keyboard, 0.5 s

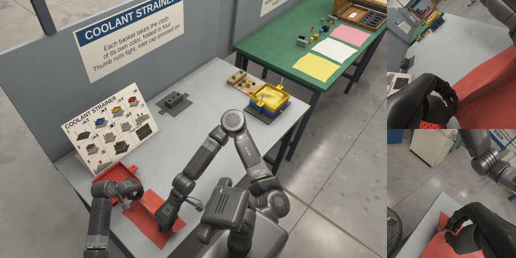R -99 1131 455, -2 100 -2, -68 -3 -73, 0, tips 17 42 122, 24 57 124, 6 57 124, -10 43 56, -22 42 51. L -251 1131 591, 1 100 2, -68 2 -73, 0, tips 16 -43 122, 24 -56 124, 6 -56 124, -10 -43 56, -22 -42 51. Base. Camera 1188, 0 75 66, 100 0 0

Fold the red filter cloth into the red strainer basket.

R> a10 r13 s10 L> a9 r13 s10
